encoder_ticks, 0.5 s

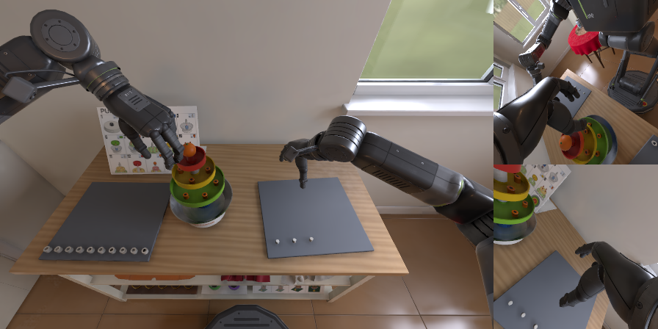R joints 63 45 -63 115 50 -76 43, 475 -139 1011, 0 0 -100, 94 34 0, 96, tips 15 -11 123, 23 105 124, 6 105 126, -10 40 66, -21 39 60. L joints 94 54 -73 101 129 -90 -58, 371 184 1167, -1 0 -100, 37 93 0, 47, tips 15 -16 124, 24 -78 125, 6 -78 125, -10 -41 66, -21 -39 59. Torso joints 363. Base. Head 0 46. Camera 75 0 1456, 69 0 -72, 0 -100 0
2759,2564,1335,3357,2618,1178,2541,96,15,-11,123,23,105,124,6,105,126,-10,40,66,-21,39,60,3114,2660,1216,3198,3513,1024,1393,47,15,-16,124,24,-78,125,6,-78,125,-10,-41,66,-21,-39,59,363,0,0,2048,2047,2571

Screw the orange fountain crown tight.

done
